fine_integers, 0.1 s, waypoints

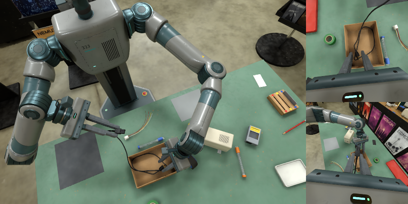R 545 -74 340, 40 63 -67, 84 -54 0, 19. L 689 45 74, -2 -47 -88, -100 4 0, 34. Base. Camera 814 10 957, -45 13 -88, 41 91 -8
54482,-7383,33998,-22438,-12266,-9976,1890,68915,4540,7432,19003,-19883,4747,3390,0,0,0

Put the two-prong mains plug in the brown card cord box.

54896,-6473,32998,-22521,-12235,-9970,14,70158,7270,12432,18986,-19878,4732,3390,-12,-9,-5
